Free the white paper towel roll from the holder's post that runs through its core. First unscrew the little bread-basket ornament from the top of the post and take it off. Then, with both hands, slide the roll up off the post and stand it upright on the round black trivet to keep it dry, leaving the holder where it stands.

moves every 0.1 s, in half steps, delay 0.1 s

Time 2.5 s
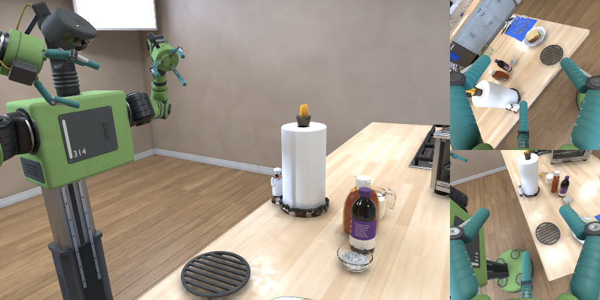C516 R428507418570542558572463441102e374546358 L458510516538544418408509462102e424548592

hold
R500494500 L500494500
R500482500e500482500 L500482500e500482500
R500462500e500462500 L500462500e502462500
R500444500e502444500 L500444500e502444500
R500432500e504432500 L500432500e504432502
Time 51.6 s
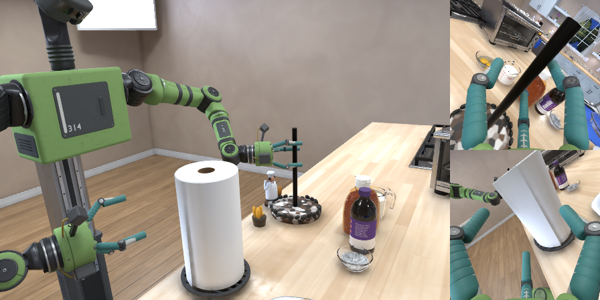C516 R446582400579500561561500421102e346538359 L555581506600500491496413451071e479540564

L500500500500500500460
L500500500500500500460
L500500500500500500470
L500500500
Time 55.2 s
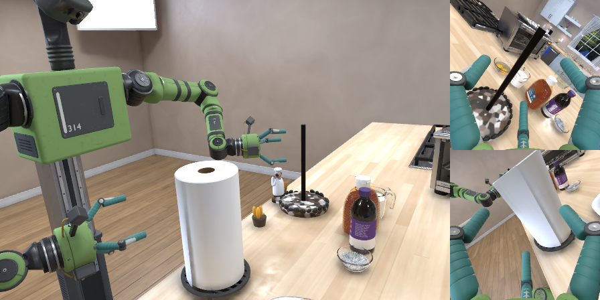C516 R446582400579500561561500421102e346538359 L540575516600500503502413450102e475533570

L458488498
hold
hold
hold
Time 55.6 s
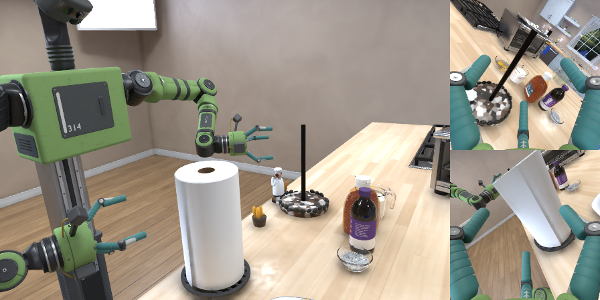C516 R446582400579500561561500421102e346538359 L533573516600500504502413450102e474532571

hold
hold
hold
hold
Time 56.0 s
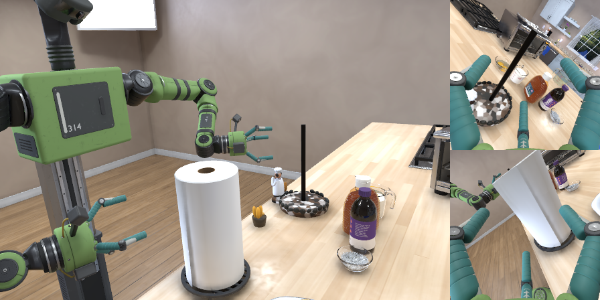C516 R446582400579500561561500421102e346538359 L533573516600500504502413450102e474532571

hold
hold
hold
hold
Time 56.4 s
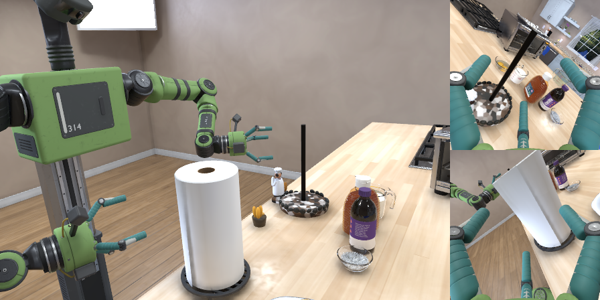C516 R446582400579500561561500421102e346538359 L533573516600500504502413450102e474532571

done
